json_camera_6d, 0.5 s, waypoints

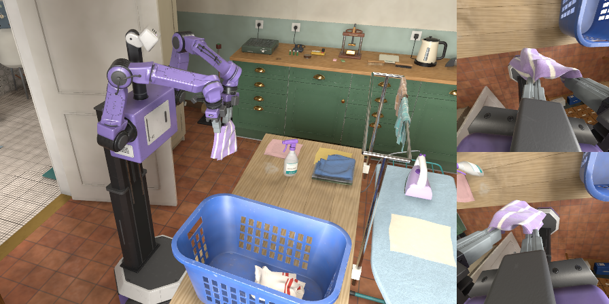R -45 -95 1590, 9 74 67, -26 67 -70, 2. L -8 -137 1657, -9 93 36, -58 25 -78, 3. Base. Camera 2032, -1 -85 -53
{"right": {"position": [-0.045, -0.095, 1.590], "rotation": [0.961, 0.109, -0.254, -0.261, 0.666, -0.699], "gripper": 0.002}, "left": {"position": [-0.008, -0.137, 1.657], "rotation": [0.813, 0.273, -0.514, -0.575, 0.248, -0.779], "gripper": 0.003}, "base": [0.000, 0.000, 0.000]}

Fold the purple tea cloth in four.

{"right": {"position": [-0.047, -0.094, 1.589], "rotation": [0.960, 0.111, -0.256, -0.263, 0.664, -0.700], "gripper": 0.001}, "left": {"position": [-0.008, -0.136, 1.656], "rotation": [0.815, 0.270, -0.512, -0.574, 0.256, -0.778], "gripper": 0.002}, "base": [0.000, 0.000, 0.074]}
